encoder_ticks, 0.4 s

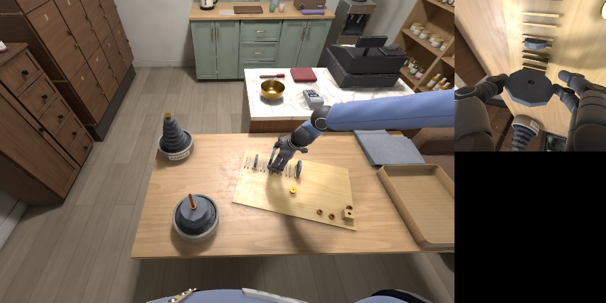R joints 87 48 -121 107 -35 -18 -29, 767 -235 927, 33 23 -92, -93 23 -27, 90, tips 0 -54 177, 15 64 178, -15 55 178. Torso joints 915. Base. Head 0 50. Camera 135 -8 1726, 64 0 -77, 0 -100 0
3042,2598,672,3260,1646,1842,1722,90,0,-54,177,15,64,178,-15,55,178,915,0,0,2048,2049,2616

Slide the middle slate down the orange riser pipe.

2992,2644,747,3344,1686,1834,2052,76,0,-44,176,15,64,178,-15,41,177,916,0,0,2048,2049,2616
